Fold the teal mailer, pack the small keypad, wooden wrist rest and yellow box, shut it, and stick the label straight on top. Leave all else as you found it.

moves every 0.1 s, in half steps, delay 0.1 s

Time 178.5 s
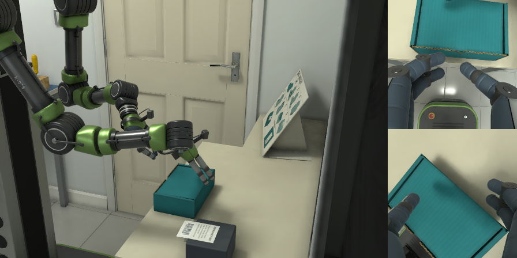C523 R504670559541585535547513413092t500445646i512554647m488554647e405631540 L466665579558579480468500405020t500519645i512482647m488483646e380641666

hold
R485502462487496492500t500502500i500496500m500497500 Lt500504500i500496500m500495500
R471504425474490484500t500510500i500488500m500489500 Lt500507500i500493500m500493500
R460506396463488480500i500488500 Lt500506500i500494500
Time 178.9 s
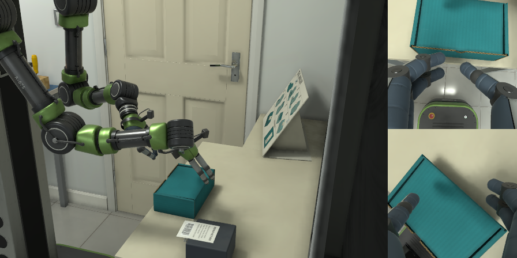C523 R504670558541585534548512413091t500445646i512554647m488554647e405631540 L467665579558579480468500405021t500520645i512482647m488482646e380641666

R455506389460486479500t500510500i500488500m500489500
R454508395460488479500t500510500i500488500m500489500
R455508399460488479500t500511500i500488500m500489500
R455510407460488479500t500512500i500488500m500488500
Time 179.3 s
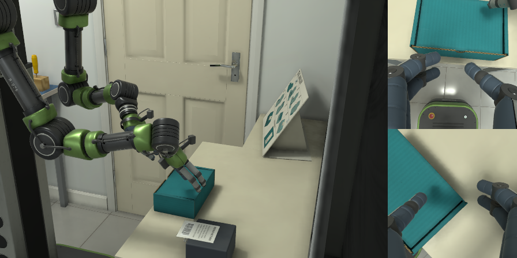C523 R497671540550585519554487417065t500458646i512539647m488541647e397634538 L466665579558579480468500405033t500526645i512476647m488476646e380641666

R457510413459488480500t500511500i500495500m500490500
R458512422459486480500t500506500i500495500m500494500 L498500501
R463514428460486479500t500504499m500497499
R468516435459486478500t500511497i500490498m500492498
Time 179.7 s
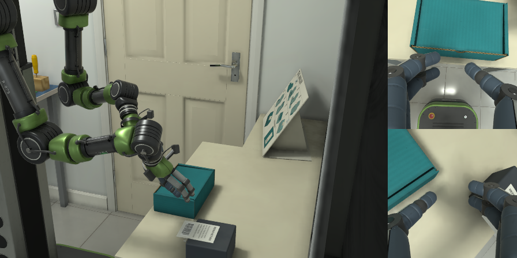C523 R491673524559581503557461427042t500470646i512529647m488529647e388638538 L466665579558579480468500405033t500526645i512476647m488476646e380641666

R470516441459488478500t500501500i500499500m500498500
R474516447459488478500t500499500
R475516451460488479500t500496501
R478516456460488479500
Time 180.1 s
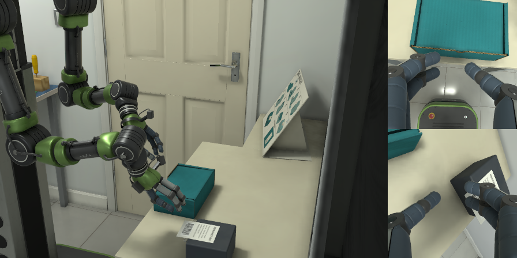C523 R486675513570571491555438444034t500474645i512525646m488525647e378641540 L466666579558579480468500405033t500526645i512476647m488476646e380641666

R482514461459488478500m500501500
R483512466459488478500
R485510469459488478500
R486508473460488479500
